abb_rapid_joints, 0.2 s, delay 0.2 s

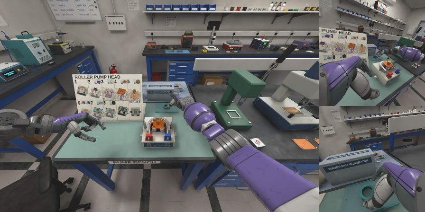R joints 67 8 -37 43 23 -33 67, 724 -70 44, 31 57 -77, 88 -48 0, 40, tips 15 9 124, 15 85 125, 6 44 74, -10 40 66. L joints 52 91 -56 115 138 -33 -12, 382 247 185, -18 -68 -71, -97 25 0, 26, tips 15 -19 125, 15 -75 125, 6 -43 74, -10 -41 66. Torso joints 495. Base. Head 0 41. Camera 134 0 546, 75 0 -66, 0 -100 0
T_ROB_R: MoveAbsJ [66.8,7.6,-37.3,43.4,22.5,-33.5,66.7], vmax, fine, tool0;
T_ROB_R: g_MoveTo 40.5;
T_ROB_R: Set_thumb [15.0,8.8,124.4];
T_ROB_R: Set_index [14.7,84.7,124.9];
T_ROB_R: Set_middle [6.1,43.8,73.8];
T_ROB_R: Set_ring [-9.7,40.1,66.0];
T_ROB_L: MoveAbsJ [51.9,91.4,-55.7,114.6,137.9,-32.7,-12.1], vmax, fine, tool0;
T_ROB_L: g_MoveTo 25.8;
T_ROB_L: Set_thumb [15.2,-18.6,124.6];
T_ROB_L: Set_index [15.3,-75.2,125.3];
T_ROB_L: Set_middle [6.3,-43.4,74.3];
T_ROB_L: Set_ring [-9.9,-40.6,66.3];
Set_torso [494.9];
Set_base [0.0,0.0,0.0];
Set_head [0.1,41.3];

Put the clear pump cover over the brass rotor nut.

T_ROB_R: MoveAbsJ [69.0,3.5,-37.1,34.7,19.6,-29.0,68.4], vmax, fine, tool0;
T_ROB_R: g_MoveTo 37.1;
T_ROB_R: Set_thumb [15.0,12.8,124.4];
T_ROB_R: Set_index [14.7,80.7,124.9];
T_ROB_R: Set_middle [5.9,43.8,73.7];
T_ROB_R: Set_ring [-9.7,40.1,65.5];
T_ROB_L: MoveAbsJ [51.8,91.3,-55.7,114.5,138.0,-32.8,-12.2], vmax, fine, tool0;
T_ROB_L: g_MoveTo 26.2;
T_ROB_L: Set_thumb [14.8,-18.6,124.6];
T_ROB_L: Set_index [14.4,-76.0,125.0];
T_ROB_L: Set_middle [6.2,-43.4,74.2];
T_ROB_L: Set_ring [-9.9,-40.6,65.9];
Set_base [0.1,0.1,0.0];
